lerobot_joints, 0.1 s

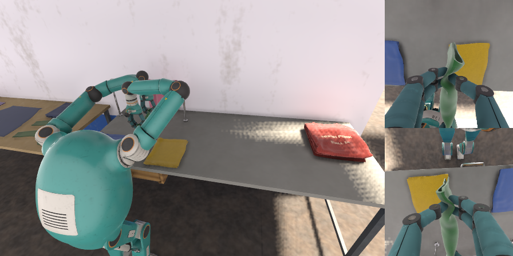R joints 148 68 -90 126 126 -82 -5, 336 -101 1062, 1 0 -100, 0 100 0, 0, tips 0 -10 143, 12 7 146, -12 7 146. L joints 131 22 -72 61 -75 101 -20, 501 -99 1064, 0 -1 -100, 1 -100 1, 0, tips 0 7 142, 12 -9 146, -12 -9 146. Torso joints 414. Base. Camera -531 -678 1683, 80 23 -55, 24 -97 -6
{"right_j1.pos": 147.6, "right_j2.pos": 67.5, "right_j3.pos": -90.3, "right_j4.pos": 125.8, "right_j5.pos": 125.9, "right_j6.pos": -82.4, "right_j7.pos": -5.2, "right_grip.pos": 0, "right_thumb_x.pos": 0.0, "right_thumb_y.pos": -10.1, "right_thumb_z.pos": 143.2, "right_index_x.pos": 11.5, "right_index_y.pos": 7.3, "right_index_z.pos": 146.1, "right_middle_x.pos": -11.5, "right_middle_y.pos": 7.4, "right_middle_z.pos": 145.7, "left_j1.pos": 131.4, "left_j2.pos": 21.9, "left_j3.pos": -71.9, "left_j4.pos": 60.6, "left_j5.pos": -74.6, "left_j6.pos": 101.0, "left_j7.pos": -19.9, "left_grip.pos": 0, "left_thumb_x.pos": 0.0, "left_thumb_y.pos": 7.4, "left_thumb_z.pos": 142.5, "left_index_x.pos": 11.5, "left_index_y.pos": -9.3, "left_index_z.pos": 146.1, "left_middle_x.pos": -11.5, "left_middle_y.pos": -9.4, "left_middle_z.pos": 145.9, "t1.pos": 414.5, "forward.pos": 0.0, "left.pos": 0.0, "turn_left.pos": 0.0}

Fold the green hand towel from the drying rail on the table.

{"right_j1.pos": 146.0, "right_j2.pos": 63.9, "right_j3.pos": -92.1, "right_j4.pos": 127.7, "right_j5.pos": 122.9, "right_j6.pos": -78.5, "right_j7.pos": -1.7, "right_grip.pos": 0, "right_thumb_x.pos": 0.0, "right_thumb_y.pos": -2.9, "right_thumb_z.pos": 140.4, "right_index_x.pos": 11.5, "right_index_y.pos": -0.5, "right_index_z.pos": 142.6, "right_middle_x.pos": -11.5, "right_middle_y.pos": -0.4, "right_middle_z.pos": 142.7, "left_j1.pos": 127.7, "left_j2.pos": 25.2, "left_j3.pos": -72.5, "left_j4.pos": 67.8, "left_j5.pos": -75.9, "left_j6.pos": 97.6, "left_j7.pos": -17.5, "left_grip.pos": 0, "left_thumb_x.pos": 0.0, "left_thumb_y.pos": 1.6, "left_thumb_z.pos": 139.9, "left_index_x.pos": 11.5, "left_index_y.pos": -1.2, "left_index_z.pos": 142.7, "left_middle_x.pos": -11.5, "left_middle_y.pos": -1.1, "left_middle_z.pos": 141.9, "t1.pos": 414.4, "forward.pos": 0.0, "left.pos": 0.0, "turn_left.pos": 0.0}
